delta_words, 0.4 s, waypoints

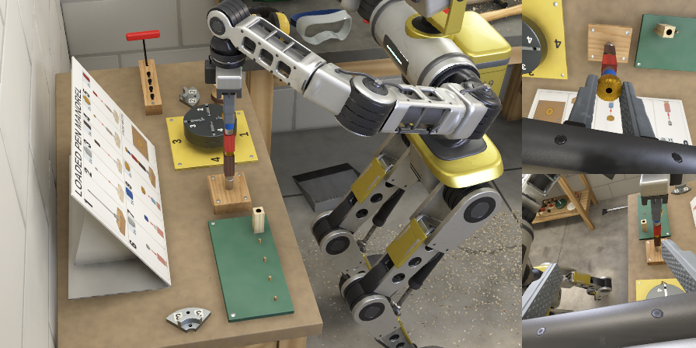R -19 754 1430, 37 54 -76, -92 11 -37, 110. L -38 914 1208, 0 100 0, 4 0 -100, 26. Base. Camera 1146, 2 66 75, 100 -3 0

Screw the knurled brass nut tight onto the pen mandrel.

R right 0 L left 1 near 1 cw 15 close 26 B500500500
